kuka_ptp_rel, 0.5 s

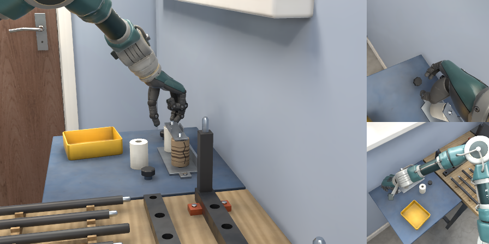R joints -49 136 30 104 77 -32 60, 596 -218 861, -1 0 -100, 100 8 -1, 40, tips 15 20 124, 23 75 125, 7 74 125, -10 41 65, -21 39 59. Torso joints 563. Base. Camera 10 -1204 1197, 52 80 -29, 84 -54 0

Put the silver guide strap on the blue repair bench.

PTP_REL {A1 15.11, A2 -10.55, A3 -6.92, A4 3.26, A5 3.83, A6 -10.60, A7 -2.40}
GRIP(40.0)
SET_ring({ring_x 0.0, ring_y -1.0, ring_z 0.9})
SET_torso({t1 -0.9})
